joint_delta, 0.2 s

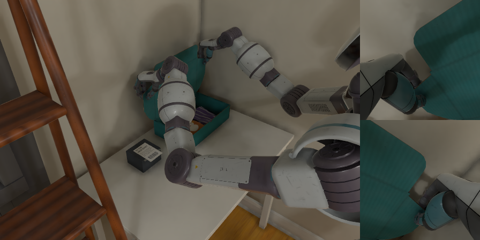R joints 69 28 -6 73 20 -67 7, 964 -475 274, 27 -5 -96, 95 -17 27, 3, tips 21 49 153, 30 70 155, 6 75 154. L joints 79 6 -45 75 1 -84 54, 948 -20 266, 26 6 -96, -93 -26 -26, 0, tips 22 -46 152, 30 -64 153, 6 -69 154. Torso joints 497. Base. Camera 7 776 999, 55 -60 -58, -74 -67 -1

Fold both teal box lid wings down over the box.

R489499505518483494524498t501503498i499497499m500500499 L496497497508481485520501t501491497i500504498m500504498 B500500500
